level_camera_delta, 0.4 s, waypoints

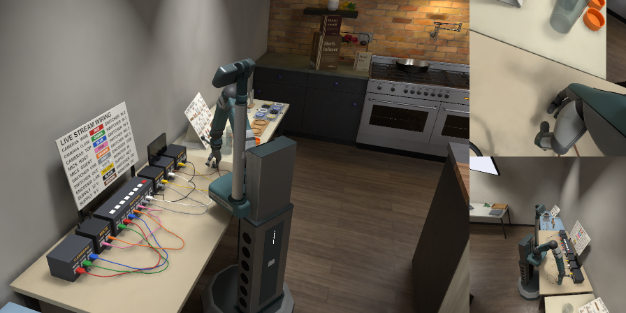R -115 1178 2013, -44 80 -40, 57 60 56, 10, tips 17 29 106, 18 64 108, 6 44 74. Base. Camera 2043, 2 48 88, 100 -3 0

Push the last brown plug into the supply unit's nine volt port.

R530501489500507500501t500499500i500502500m500500500 B500500500
